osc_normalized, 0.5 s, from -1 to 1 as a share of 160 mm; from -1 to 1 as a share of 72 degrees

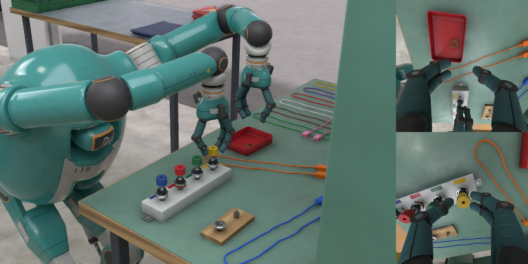R 433 158 96, 0 1 -100, 25 97 1, 30, tips 0 -24 146, 12 23 147, -12 23 147. L 427 349 126, 0 0 -100, 100 2 0, 40, tips 0 29 145, 12 -28 146, -12 -28 146. Base. Camera 1192 -771 704, -60 68 -42, 75 66 0

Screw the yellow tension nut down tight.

[0.013, 0.004, 0.000, -0.004, -0.004, 0.818, 0.52, 0.000, 0.000, 0.000, 0.000, 0.000, 0.000, 0.000, 0.000, 0.000, 0.000, 0.000, 0.000, 0.000, 0.000, 0.000, 0.37, 0.000, 0.000, 0.000, 0.000, 0.000, 0.000, 0.000, 0.000, 0.000, 0.000, 0.000, 0.000]
